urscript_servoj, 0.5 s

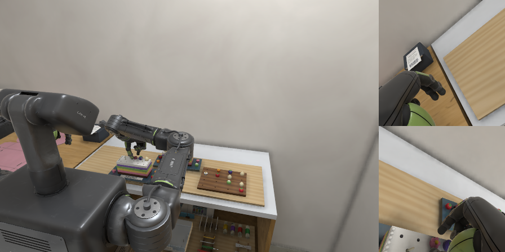R joints 94 0 -87 81 56 -97 93, 530 74 966, 0 0 -100, 96 -28 0, 13, tips 15 27 124, 15 66 125, 6 44 74, -10 40 66, -21 39 60. L joints 67 84 -48 115 78 -76 30, 444 393 1012, 0 0 -100, -100 1 0, 69, tips 15 -5 124, 23 -89 125, 6 -88 125, -10 -40 66, -22 -39 60. Torso joints 363. Base. Camera -303 -392 1536, 88 22 -42, 24 -97 1
servoj([1.6334, 0.0028, -1.5125, 1.4051, 0.9782, -1.6907, 1.6272]) # right
rq_move(221) # right
set_thumb([0.015, 0.027, 0.124]) # right
set_index([0.015, 0.066, 0.125]) # right
set_middle([0.006, 0.044, 0.074]) # right
set_ring([-0.010, 0.040, 0.066]) # right
set_little([-0.021, 0.039, 0.060]) # right
servoj([1.1726, 1.4616, -0.8395, 2.0059, 1.3536, -1.3309, 0.5164]) # left
rq_move(73) # left
set_thumb([0.015, -0.005, 0.124]) # left
set_index([0.023, -0.089, 0.125]) # left
set_middle([0.006, -0.088, 0.125]) # left
set_ring([-0.010, -0.040, 0.066]) # left
set_little([-0.022, -0.039, 0.060]) # left
set_torso([0.363])
set_base([0.000, 0.000, 0.0000])

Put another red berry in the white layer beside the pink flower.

servoj([1.6771, 0.2350, -1.4747, 1.5727, 1.0281, -1.6305, 1.4568]) # right
set_ring([-0.010, 0.040, 0.065]) # right
servoj([1.1718, 1.4610, -0.8401, 2.0069, 1.3520, -1.3304, 0.5178]) # left
rq_move(72) # left
set_middle([0.006, -0.089, 0.125]) # left
set_base([0.000, 0.000, -0.0003])
